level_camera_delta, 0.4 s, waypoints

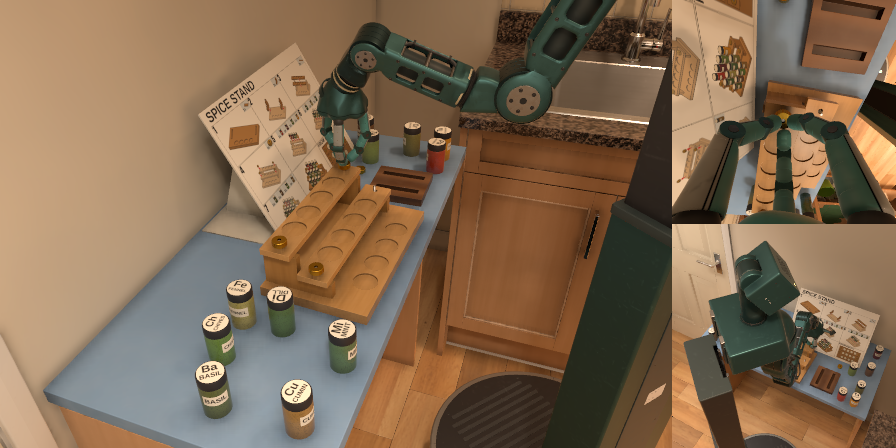R 2 547 1021, 1 100 0, 73 -1 -68, 9, tips 0 -12 152, 11 7 153, -11 7 153. Base. Camera 680, -2 57 82, 100 3 0

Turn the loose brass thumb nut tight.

R500510501500531501501i500500500m500499500 B500500500
